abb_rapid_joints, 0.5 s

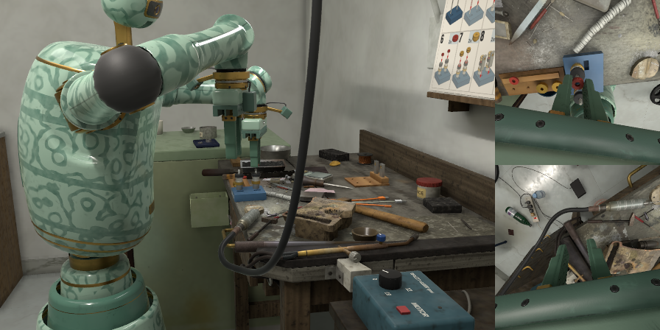R joints 124 65 -88 131 -113 124 -144, 386 -260 198, 0 0 -100, 19 98 0, 28. L joints 95 32 -79 120 -136 124 33, 426 100 97, 0 0 -100, -19 -98 0, 17. Torso joints 217. Base. Camera 431 -1193 376, -2 98 -22, 100 1 -2
T_ROB_R: MoveAbsJ [123.5,64.8,-87.7,131.2,-113.4,123.5,-143.7], vmax, fine, tool0;
T_ROB_R: g_MoveTo 27.8;
T_ROB_L: MoveAbsJ [95.5,31.9,-78.8,119.8,-135.6,123.8,32.9], vmax, fine, tool0;
T_ROB_L: g_MoveTo 16.9;
Set_torso [217.0];
Set_base [0.0,0.0,0.0];

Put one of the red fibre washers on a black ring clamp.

T_ROB_L: MoveAbsJ [93.9,32.6,-78.5,120.2,-136.1,122.2,33.2], vmax, fine, tool0;
T_ROB_L: g_MoveTo 9.2;
